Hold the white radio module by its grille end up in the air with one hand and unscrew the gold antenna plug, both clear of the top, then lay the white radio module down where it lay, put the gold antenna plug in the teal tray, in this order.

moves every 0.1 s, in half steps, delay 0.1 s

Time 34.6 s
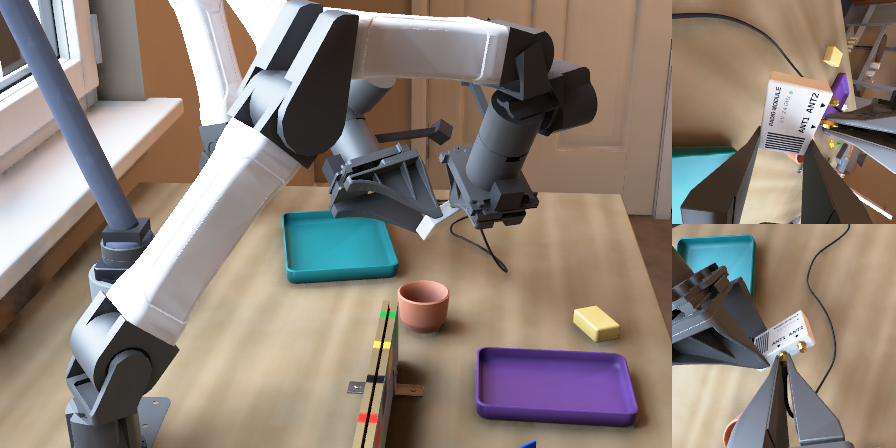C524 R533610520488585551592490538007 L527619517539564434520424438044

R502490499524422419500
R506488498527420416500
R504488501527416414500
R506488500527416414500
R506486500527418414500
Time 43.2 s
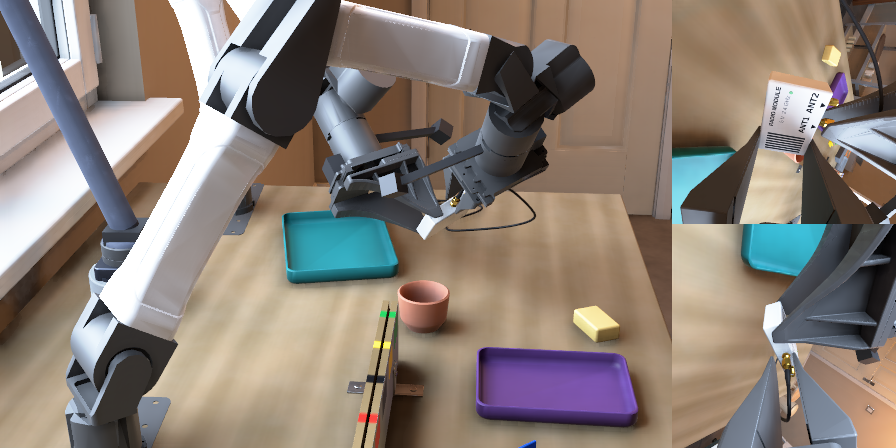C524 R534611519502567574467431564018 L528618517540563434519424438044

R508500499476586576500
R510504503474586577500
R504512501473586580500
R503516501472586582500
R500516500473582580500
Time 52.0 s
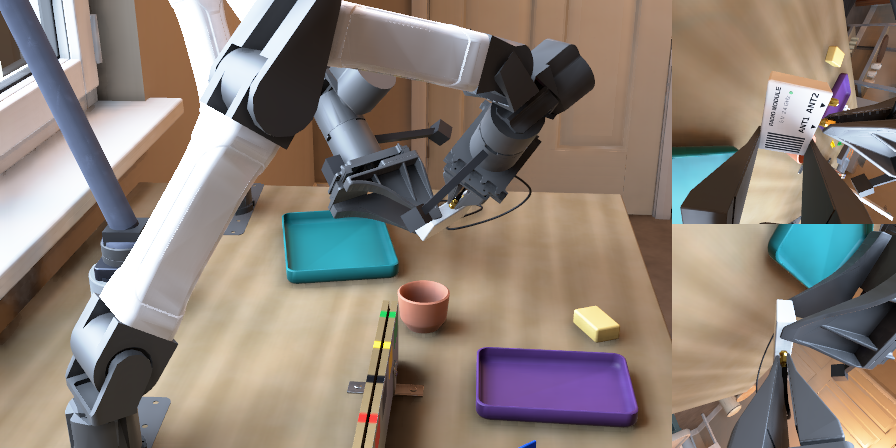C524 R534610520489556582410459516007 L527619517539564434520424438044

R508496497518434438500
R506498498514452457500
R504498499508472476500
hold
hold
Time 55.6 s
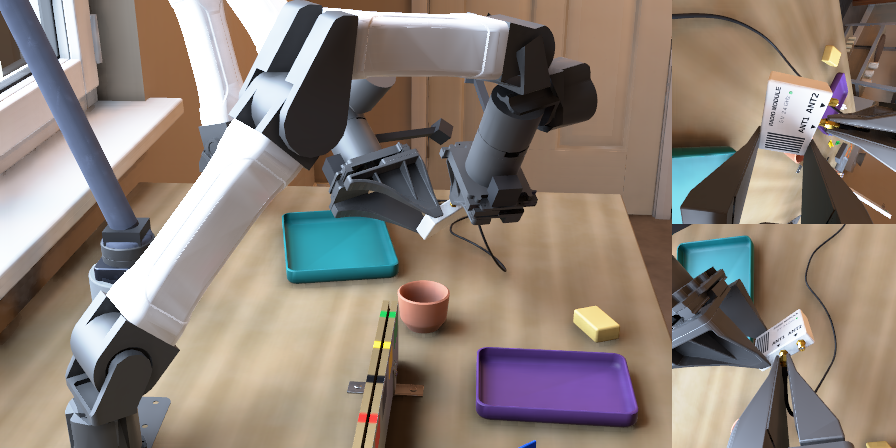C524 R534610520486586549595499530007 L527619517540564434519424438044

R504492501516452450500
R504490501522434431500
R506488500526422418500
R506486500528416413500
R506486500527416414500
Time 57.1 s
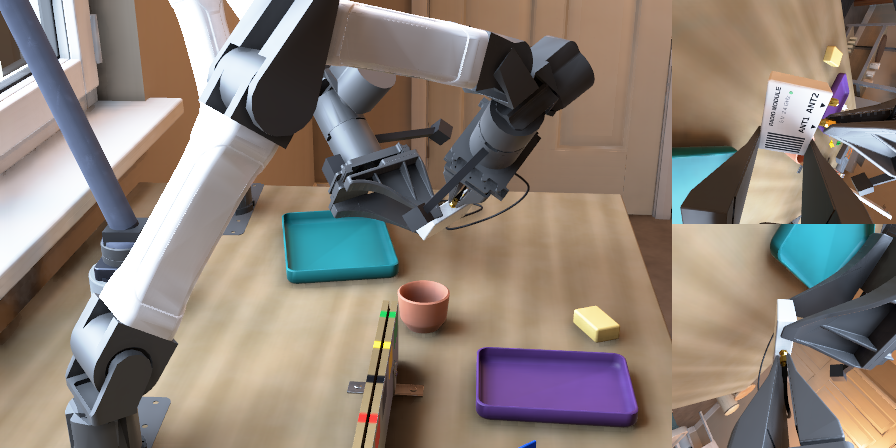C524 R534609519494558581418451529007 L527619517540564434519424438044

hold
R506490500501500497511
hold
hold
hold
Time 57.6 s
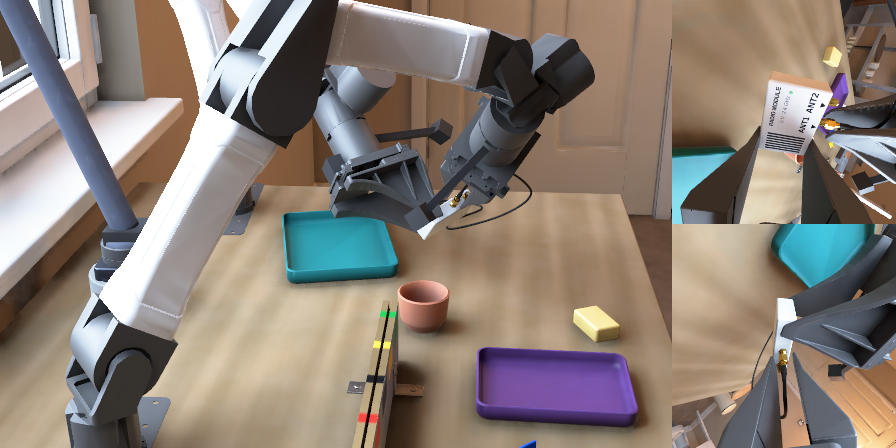C524 R534609520494558581417451529018 L528619517540564434519424438044

R506494500501504502500
R504500501498516513500
R504502501493532528500
R506506498487552547500
R506506494482568564500
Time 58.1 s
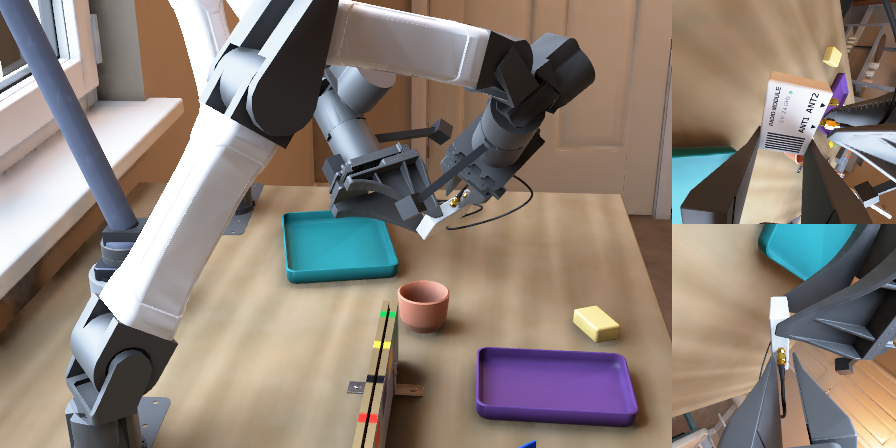C524 R534609520498561579435439545018 L528619517540564434519424438044

R504510494479576571500
R504514494476578576500
R503514497476580576500
R504512499476580575500
R504512499475578573500
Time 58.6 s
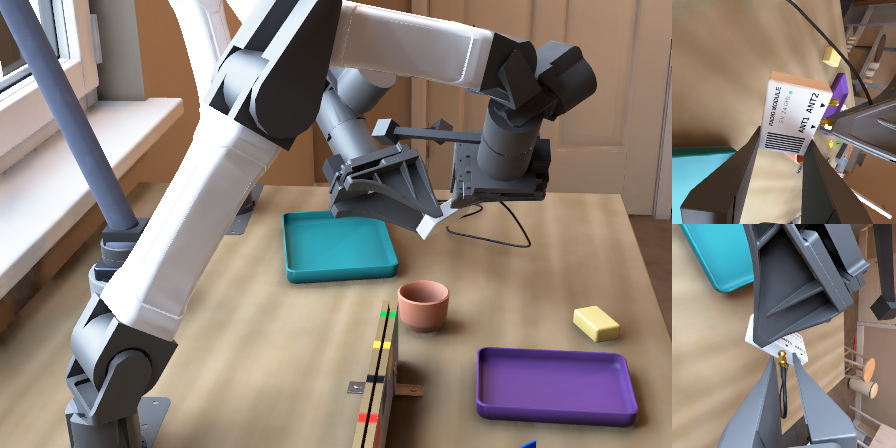C524 R533610520503575566519434573018 L527619517540564434519424438044

R504512501473578573500
R503514503474574571500
R501512504476566564500
R499512503481550549500
R497510503488532532500
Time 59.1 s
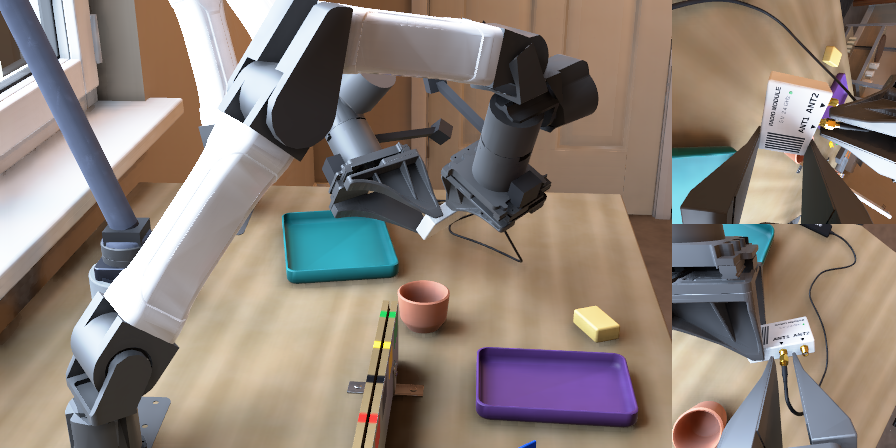C524 R533611520493584553583476550018 L528619517540564434519424438044

R497510503491516516500
hold
hold
hold
R501510502499500503482
hold
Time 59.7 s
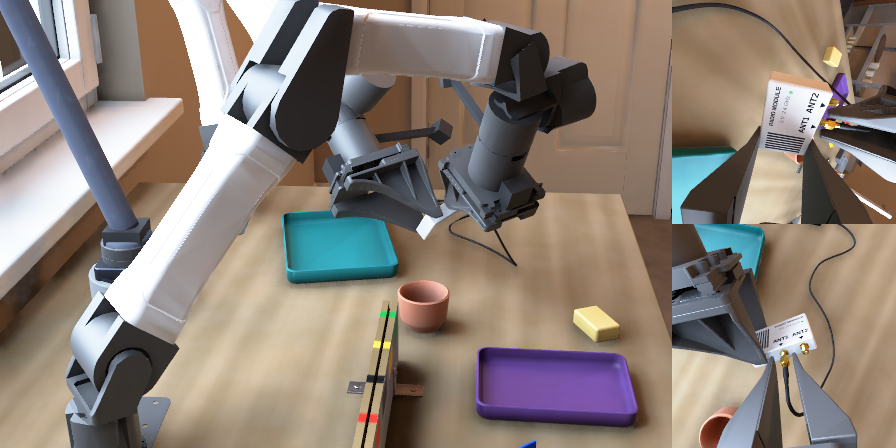C524 R533611520491585551588482545018 L527619517540564434519424438044

hold
hold
R499506503499496498500
R501496502506486487500
R503490501513470470500
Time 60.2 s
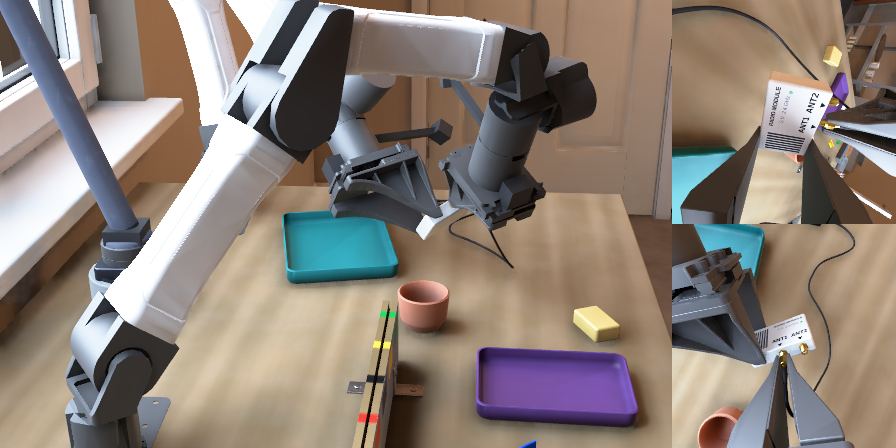C524 R534610520492585552586479547007 L527619517540564434519424438044

R501488504519450451500
R503486501521436435500
R504482501524428425500
R504480499527424422500
R504478499527424422500
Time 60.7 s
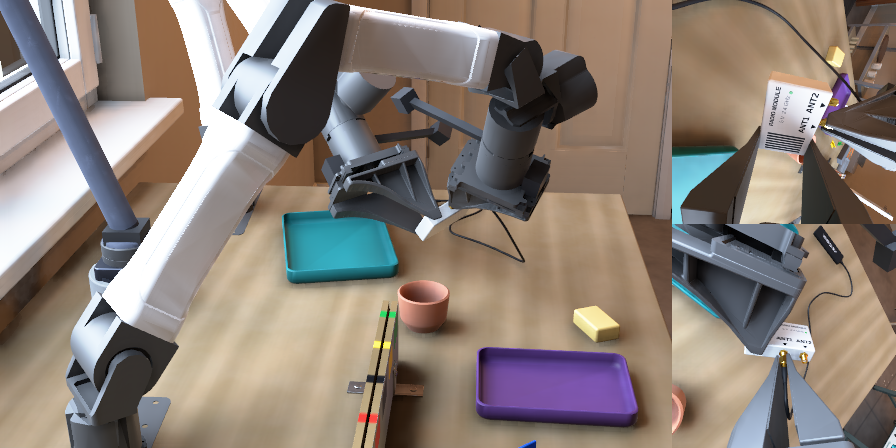C524 R534610520502577564530439573007 L527619518539564434520424438044

R505476496526426423500
R506474494526426425500
R506474494524434430500
R506474492519450446500
R504476494512470464500
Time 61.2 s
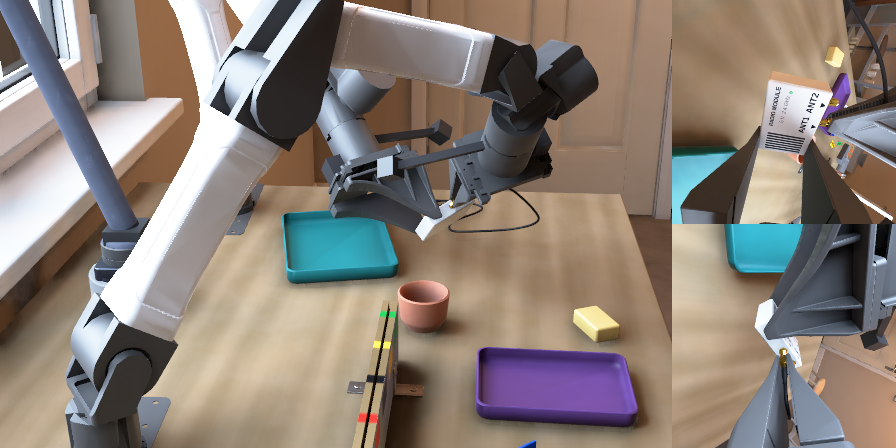C524 R534609519500564577453432557007 L527619518539564434520424438044

R505478496508486480500
R504478499507494489500
hold
R500478500
hold
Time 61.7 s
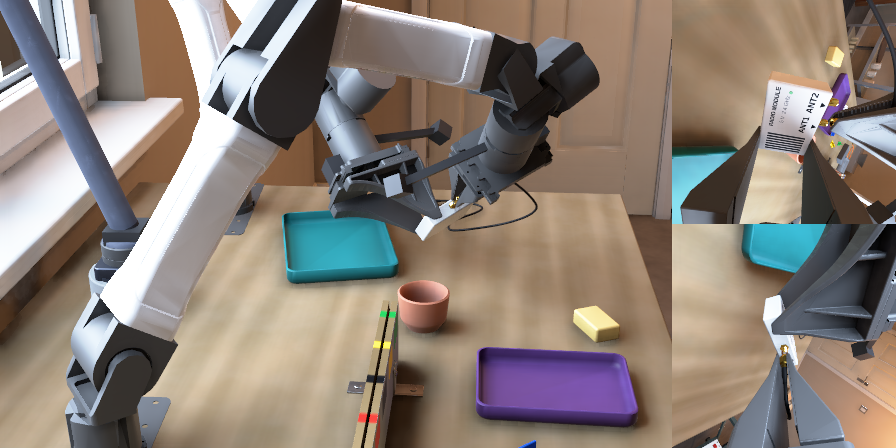C524 R535609519500563578445435552007 L527619518539564434520424438044

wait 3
R501480496503500497500 L501490497
R500480489500500500500 L502488499
R498478482496502501500 L505486502498496501500
R498474475496504499500 L508484510498490505500
R495478468493506498500 L514478516498482511500
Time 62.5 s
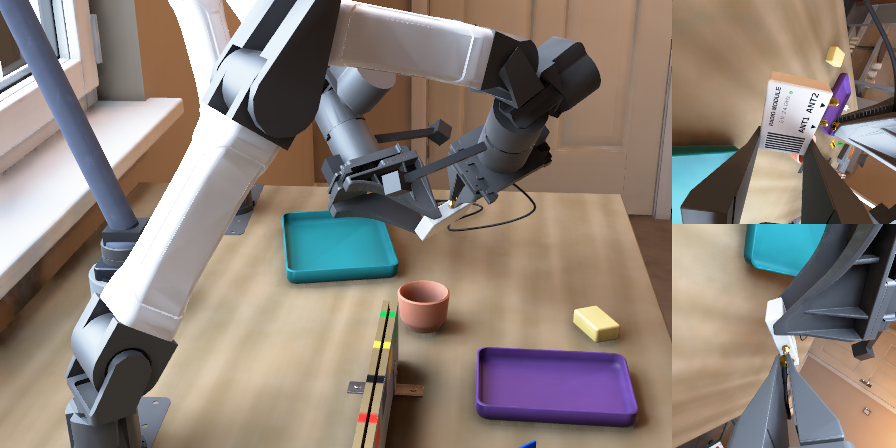C524 R534609517498565576448434554007 L527620518539566435523425438044

R490480461490508497500 L523472522497476514500
R483486457489508498500 L529468522495470517500
R478490457489508498500 L531470523496468518500
R474494458489508498500 L531474521499466520500
R473496461487508500500 L530482519499466522500
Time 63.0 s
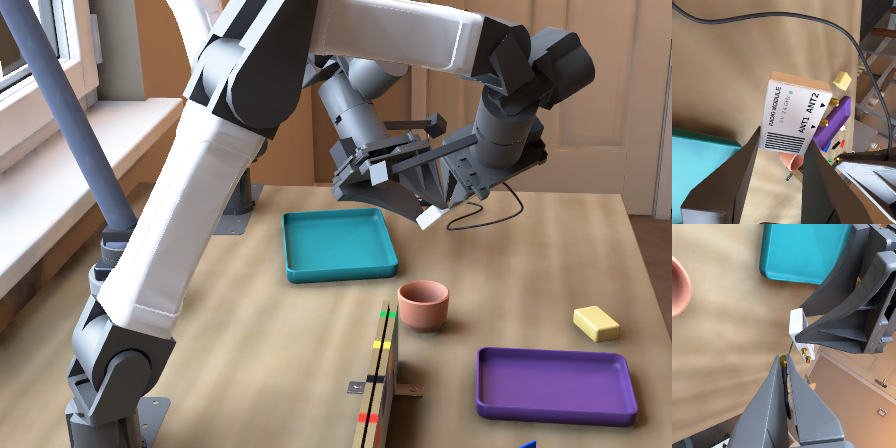C524 R531607509503570571451439562007 L530617524540572443547431445044

R471498468487506500500 L531488515500466523500
R469498473489506500500 L534490511500466523500
R466498476489506500500 L537488508502466523500
R464498483489506498500 L538488505502466523500
R462498490489506498500 L539492501502466523500
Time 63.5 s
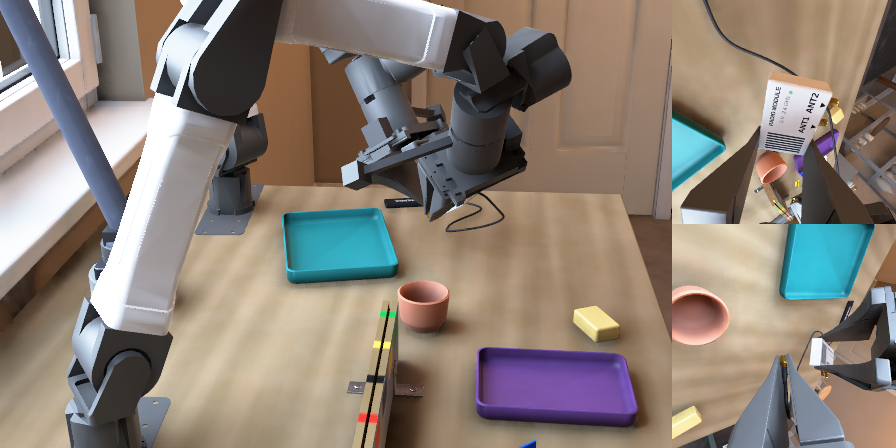C524 R524608503505577564454445570007 L536616527537581454573445461044

R459496493489504500500 L538496499502466523500
R463496496489504500500 L535500496501466521500
R461498497489504500500 L534502494501464521500
R457502498489504500500 L535504492501464521500
R456502501489504500500 L535506490503464520500
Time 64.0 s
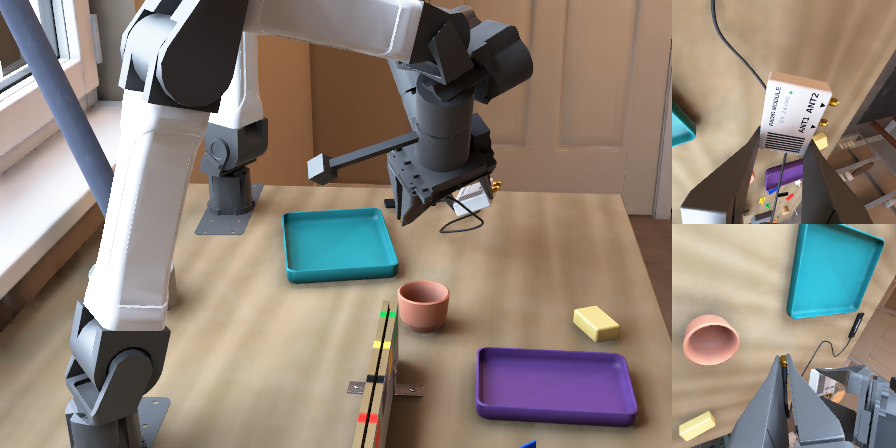C524 R515609502506582557457451576007 L543617525530588464591462483044

R458504507491502499500 L532508489503464520500
R459504510491502499500 L531510487503464520500
R460504512492504501500 L530512483503464520500
R462504512492504501500 L529514481503464520500
R460506514491502499500 L529514481502462518500
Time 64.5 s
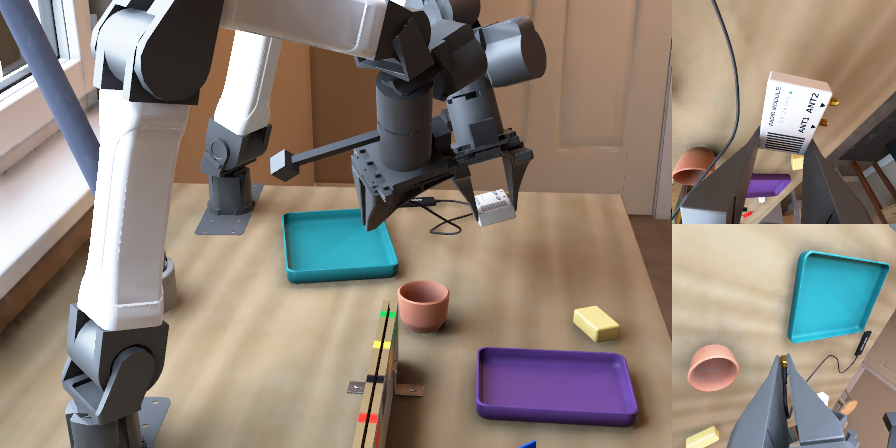C524 R505611505505587550459456580007 L549620520523594473597479509044

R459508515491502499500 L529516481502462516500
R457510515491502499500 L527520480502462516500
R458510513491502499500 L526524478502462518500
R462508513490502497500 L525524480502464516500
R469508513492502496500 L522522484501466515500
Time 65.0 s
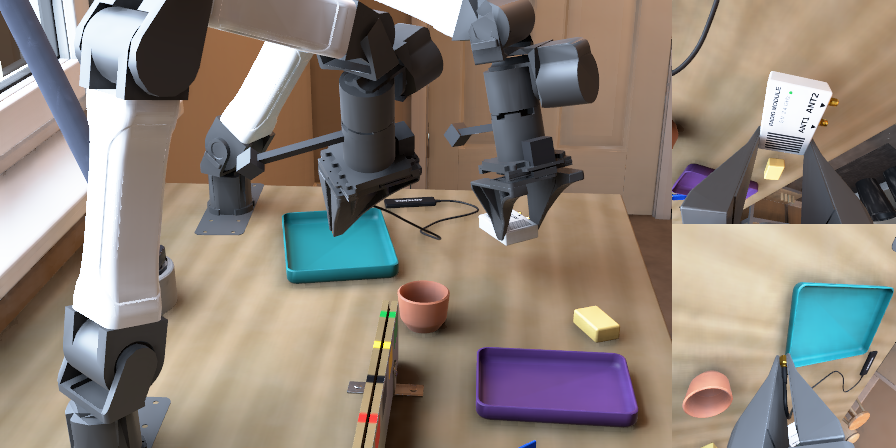C524 R495614509504591542461463584007 L555624514515596478592494538044

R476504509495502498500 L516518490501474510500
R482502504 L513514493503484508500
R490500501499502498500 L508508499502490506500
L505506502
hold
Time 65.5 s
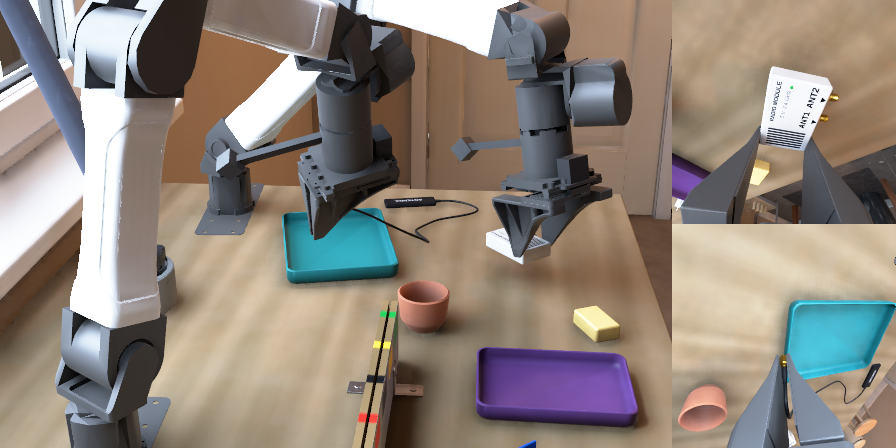C524 R491616511505592539461466586007 L558627511512597481586499551044

hold
L501518502
L503530501
L504542505503496503500
L500548506
L500548506
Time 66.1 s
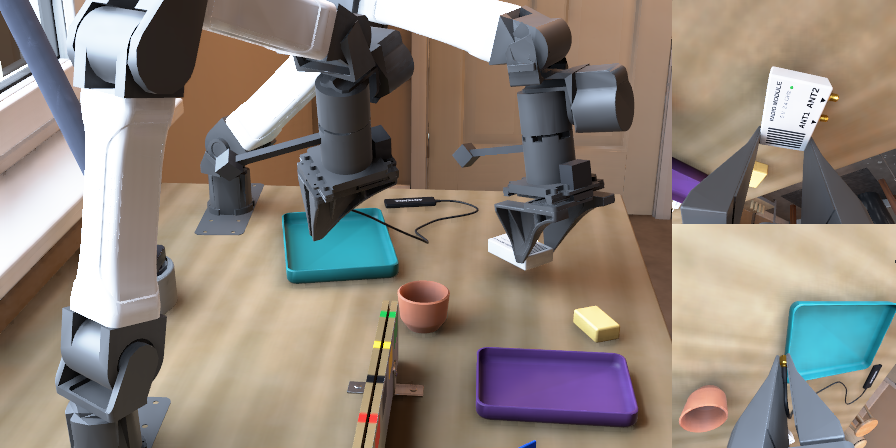C524 R491616511504592539461466586007 L558630511513597481586499551044

L500542506
L500532506
L501524508
hold
hold
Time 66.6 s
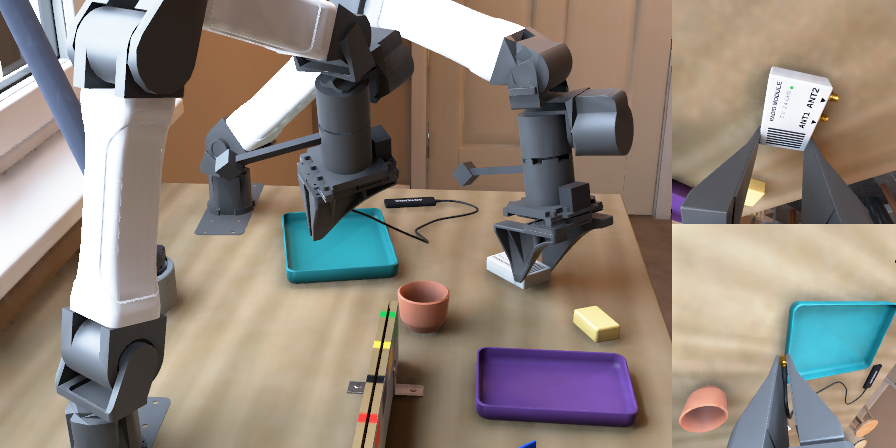C524 R491616511504592539461466586007 L558635511512597481586499551044

L500500500500500500500
hold
hold
hold
L501500502500500500524
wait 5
L502502506503498501500
L501498508
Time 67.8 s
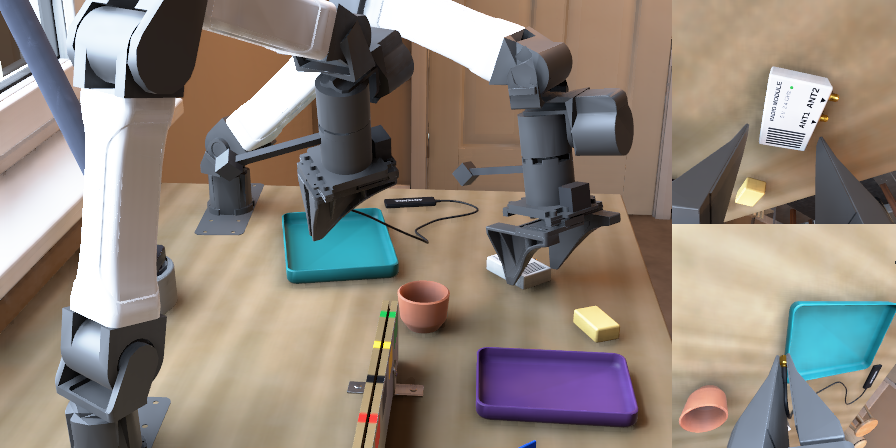C524 R491616511504592539461466586007 L558635511512597481586499551068

L499480509
L497460510500498500500
L499442522499496498500
R501496502 L505430538499492496500
R501500510496502499500 L514426563499486496500
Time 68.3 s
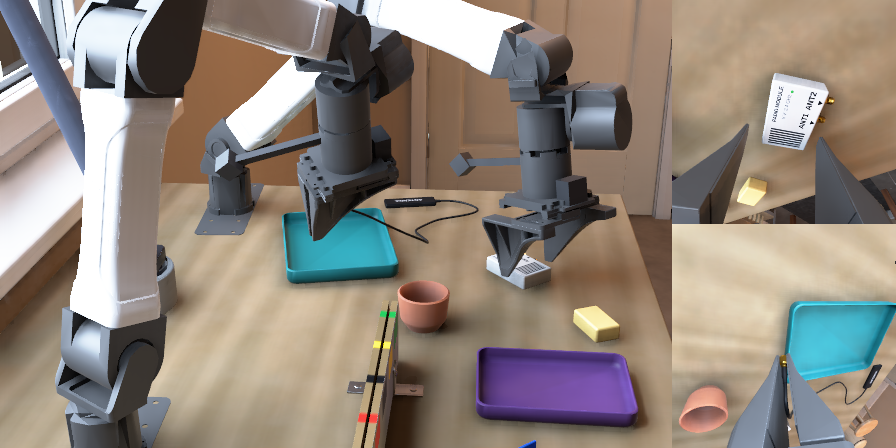C524 R491616511504592539461466586007 L556630514509598483585501552068

R502506523492504501500 L521430584501480496500
R503512544485504501500 L521438599501476496500
R504518560481506500500 L514446605503476497500
R505520575477508500500 L502456614504474501500
R506522581475510501500 L498464618505472502500
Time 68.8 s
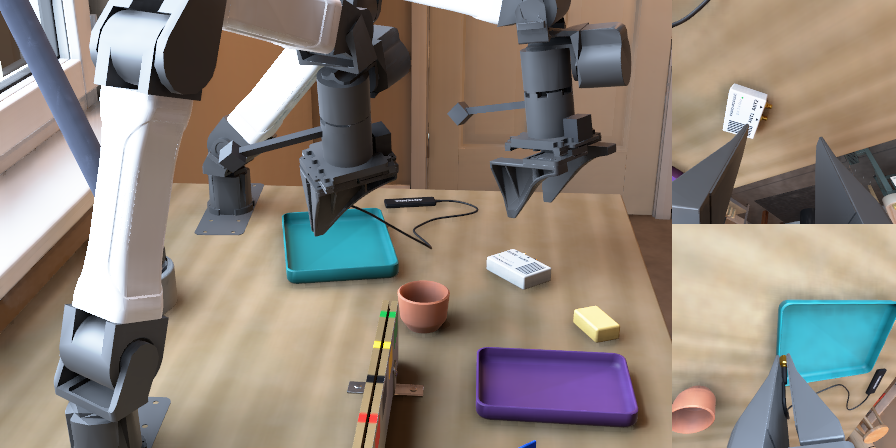C524 R492618520505595530464474590007 L561618535514598486575499567068

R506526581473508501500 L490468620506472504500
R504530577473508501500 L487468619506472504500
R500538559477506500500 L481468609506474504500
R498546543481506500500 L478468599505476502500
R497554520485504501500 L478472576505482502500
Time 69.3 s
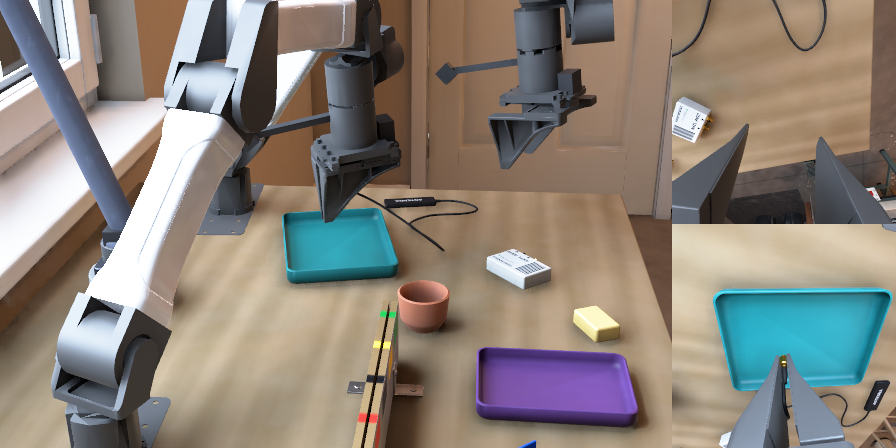C524 R493623538506599513470490595007 L560613562512599493558499582068

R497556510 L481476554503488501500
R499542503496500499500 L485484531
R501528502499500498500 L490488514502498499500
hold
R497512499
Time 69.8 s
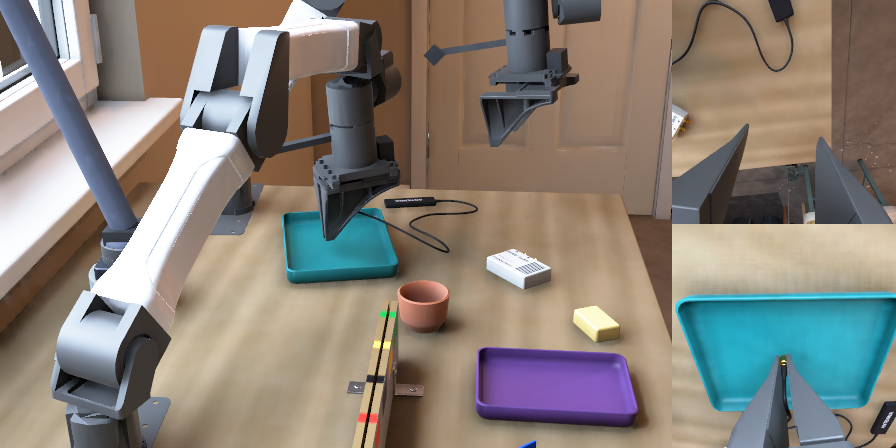C524 R494631541506599510471493595007 L558610570512599495552498586068

hold
hold
R501500502501500497521
hold
hold
hold
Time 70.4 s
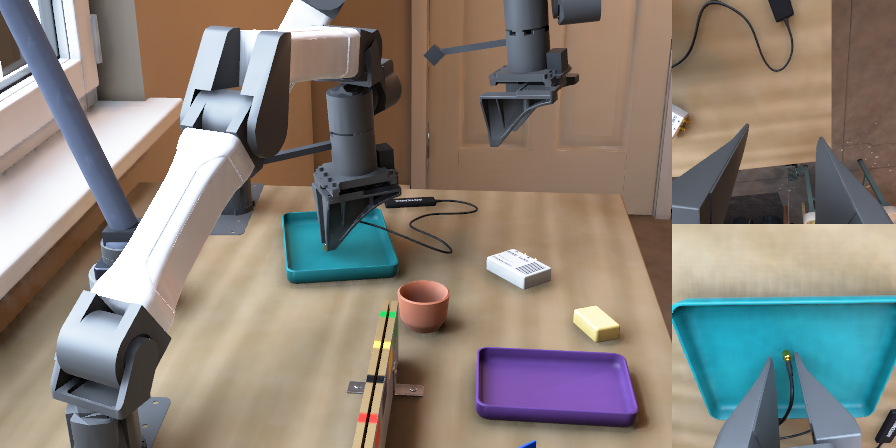C524 R493633540506599509471493595028 L558610570512599495551498586068

R500486500
R500470500
R499454496504500499509
R499442496
R494436489507500495514
